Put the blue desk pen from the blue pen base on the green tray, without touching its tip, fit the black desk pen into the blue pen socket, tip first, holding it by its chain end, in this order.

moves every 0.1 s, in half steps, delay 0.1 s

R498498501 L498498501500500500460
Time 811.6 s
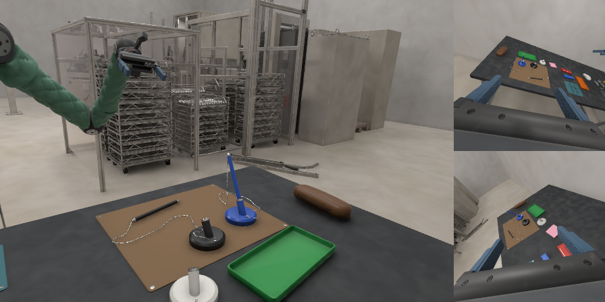C516 R411509311581542542537520409110e256535252 L435512490553537424421488439110e337574597

L507506487509504495460
L520516465521508489460
L532524448530512484460
L534526444532512484467
R496496502 L534526444532512484500
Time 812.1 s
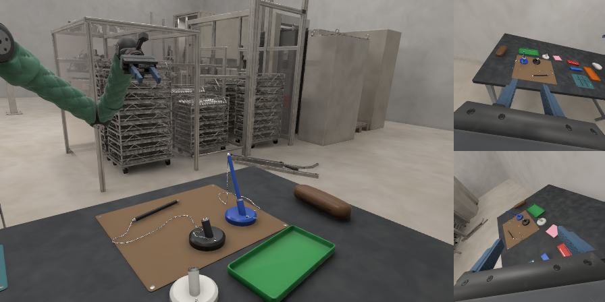C516 R411509311581542542536520409110e256535252 L441517480551546428417506445036e348564601

L534526444534514483500
L534524444534514483500
L534524444534514483500
L534526444534512483500
L534526444534514483500
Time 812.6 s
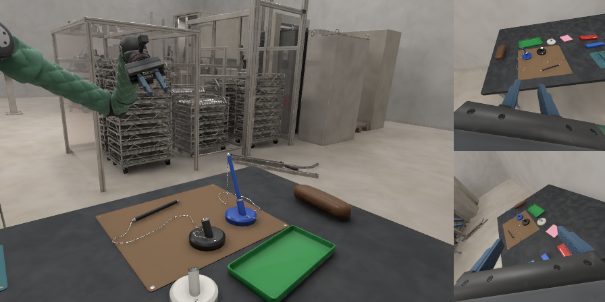C516 R411509311581542542536520409110e256534252 L450525466552559438414534461036e369554596

L534524444535514484500
L535524446535512484500
L533524447532512484500
L533524447532514484500
L533522447532514484500
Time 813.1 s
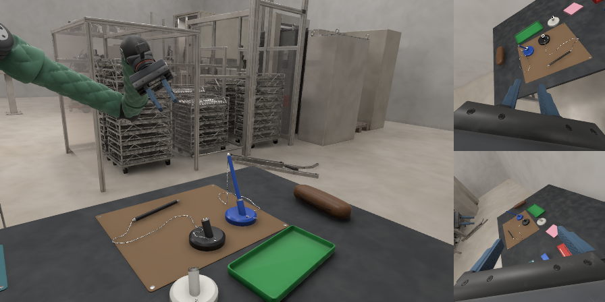C516 R411509311581542542536520409110e256534252 L460532451554568451417554485036e388554580

L537522445534512483500
L536522448532512484500
L536522448532514484500
L537522449532514484500
L536522448534512483500
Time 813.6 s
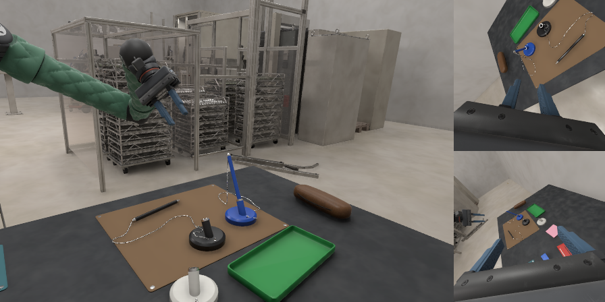C516 R411509311581542542536520409110e256534252 L470539436559573465426566513036e403553564

L536522448534512483500e547496429
L537522445534512483500e544496428
L536520448532514484500
L536520448532514484500
L538520447532514484500
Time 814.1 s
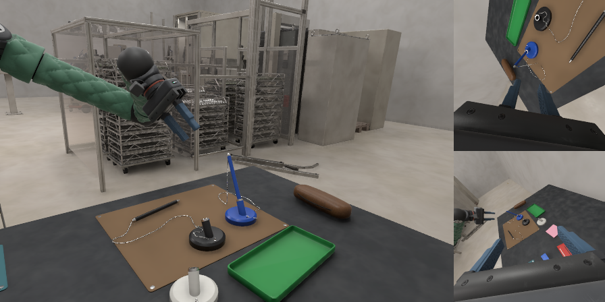C516 R411509311581542542536520409110e256534252 L480545422567571480440568541036e414550547

L537520445534512483500
L538522451532512484500
L538526460532512484500
L541532474530512484500
R497496504 L543536482528512485500
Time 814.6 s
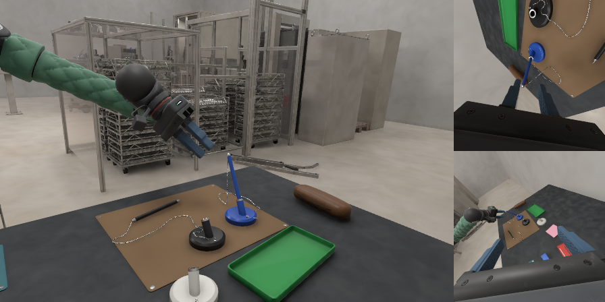C516 R411509311581542542536520409110e256534252 L491552410576565492455560567036e422545534

L533530494521510489500e514480484
Le510484493
L502500504
hold
hold
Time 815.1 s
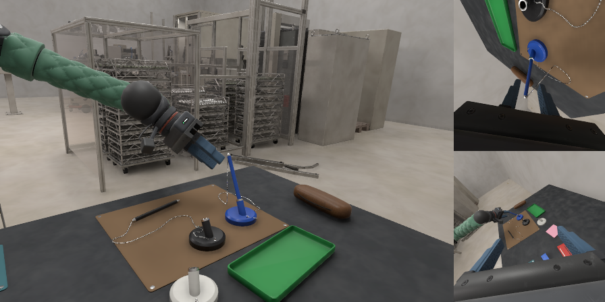C516 R411509311581542542536520409110e256534252 L495557409578562495461555574036e423542533

hold
hold
L498494505
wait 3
L501500502500500500490
L517512498
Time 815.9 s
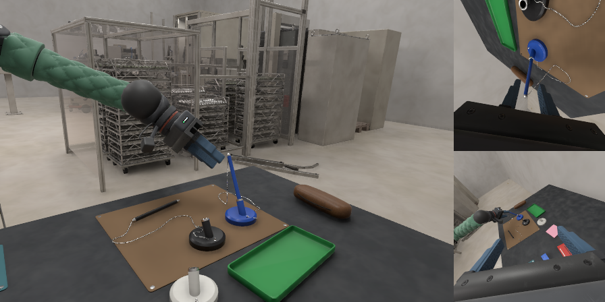C516 R411509311581542542537520409110e256534252 L495556409578562495461555574036e423542533

L534526496
L537528497
L530522501
L514510502
L505502502
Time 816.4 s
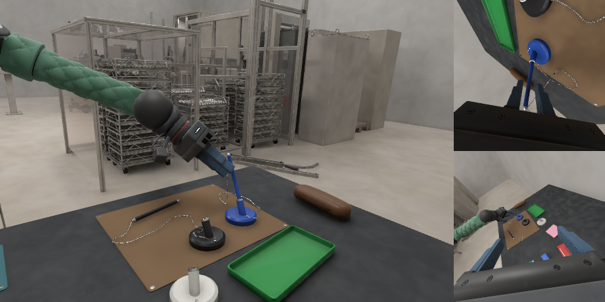C516 R411509311581542542536520409110e256534252 L503562408578562495461555574026e423543531

hold
hold
L496498502499500498474
hold
hold
L499496503
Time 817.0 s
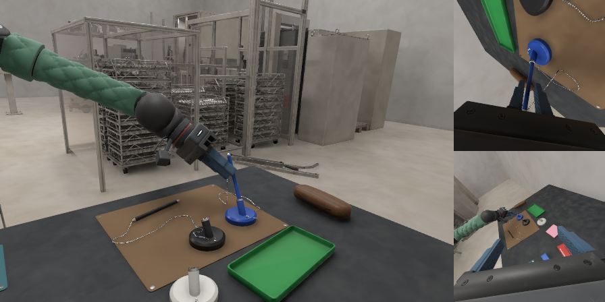C516 R411509311581542542536520409110e256534252 L503563408579562495461555574008e423543531

hold
hold
hold
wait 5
L495482512
L490466521
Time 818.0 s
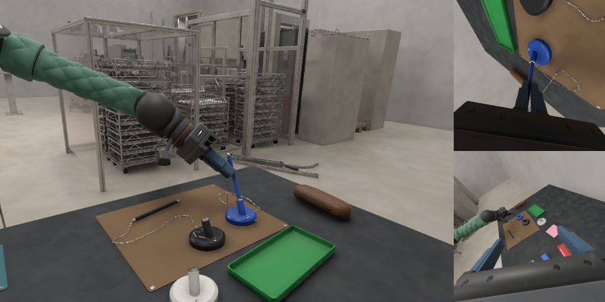C516 R411509311581542542537520409110e256534252 L503563408578562495461555574007e423543532

L487450527498498501500
L489450526496496500500
L505464513488488499500
L524486499480480497500e507498478
L535502489476476497500e517480471
